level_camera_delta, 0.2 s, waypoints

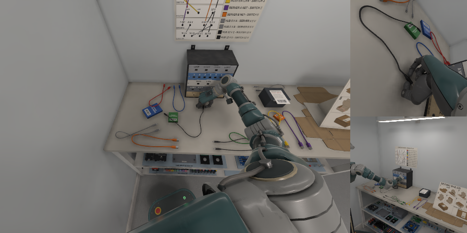R 182 633 516, 0 100 9, -99 1 -11, 8, tips 18 30 107, 20 61 108, 7 45 64, -10 42 56, -22 41 51. Base. Camera 632, 0 82 57, 100 0 0

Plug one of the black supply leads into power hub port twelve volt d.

R500500500500500500504t499498500i499504500m500500506r500500505l500499504 B500500500
